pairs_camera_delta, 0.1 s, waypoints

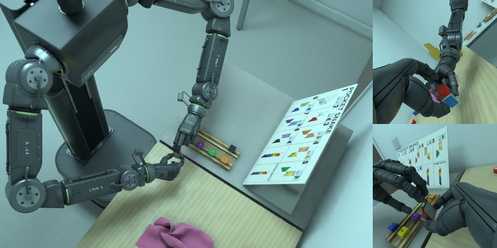R -29 112 1299, 38 -45 81, 91 36 -22, 10, tips 13 23 104, 13 54 105, 5 38 53, -9 36 47, -18 35 43. L -20 74 1281, -22 87 44, 33 -36 87, 48, tips 13 -9 104, 20 -70 106, 5 -70 105, -8 -33 55, -18 -33 50. Base. Camera 1292, 5 -47 -88

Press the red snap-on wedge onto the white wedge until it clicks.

R: position x=+0 y=+1 z=+0 grip=-10 thumb thumb_x=+1 thumb_y=+14 thumb_z=-5 index index_x=+2 index_y=-14 index_z=-5 middle middle_x=+0 middle_y=+0 middle_z=+0 ring ring_x=+1 ring_y=-1 ring_z=+1 little little_x=+1 little_y=-1 little_z=+0 | L: position x=-4 y=+9 z=+3 rotation rx=+0.2 ry=+0.4 rz=-0.5 grip=-6 thumb thumb_x=+0 thumb_y=-5 thumb_z=+0 index index_x=+0 index_y=+2 index_z=+0 middle middle_x=+0 middle_y=+2 middle_z=+0 ring ring_x=+0 ring_y=+0 ring_z=-1 little little_x=+0 little_y=+0 little_z=+0 | base forward=+0 left=+1 turn_left=+0.0
